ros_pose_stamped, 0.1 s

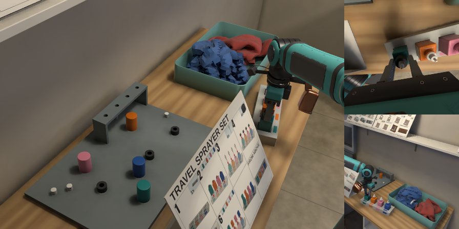R 414 -326 98, 0 0 -100, 38 -93 0, 35. Base. Camera 78 595 824, 48 -61 -63, -75 -65 5
pose: {position: {x: 0.4144, y: -0.3256, z: 0.0981}, orientation: {x: -0.981, y: -0.192, z: 0.000, w: 0.001}}
gripper: {position: 0.0349}
base: {forward: 0.0000, left: 0.0000, turn_left: 0.000}

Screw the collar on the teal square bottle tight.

pose: {position: {x: 0.4141, y: -0.3259, z: 0.0979}, orientation: {x: -0.896, y: -0.443, z: 0.000, w: 0.001}}
base: {forward: 0.0001, left: 0.0000, turn_left: 0.000}
